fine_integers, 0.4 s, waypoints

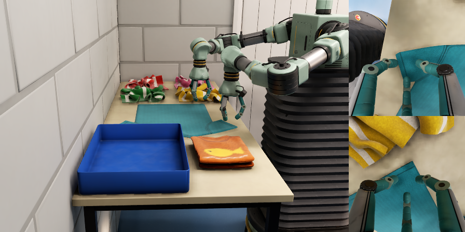R 531 -130 51, 0 -1 -100, -49 87 -1, 44, tips 0 -30 147, 25 15 147, -26 15 147. L 441 168 52, 0 0 -100, 65 76 0, 45, tips 0 30 147, 26 -15 147, -26 -15 146. Base. Camera 751 1538 506, -6 -95 -31, -100 6 1
53111,-13000,5110,-8040,30364,-97,4369,0,-3031,14656,2545,1516,14698,-2554,1499,14695,44126,16754,5177,-10855,-29429,-25,4474,0,3042,14677,2644,-1525,14667,-2615,-1505,14626,0,0,0

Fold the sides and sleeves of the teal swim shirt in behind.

53083,-13016,3623,-8041,30357,-96,4445,0,-3081,14676,2610,1540,14712,-2617,1527,14710,44092,16793,3753,-10857,-29429,-37,4497,0,3065,14682,2683,-1556,14625,-2595,-1479,14627,0,-22,-4
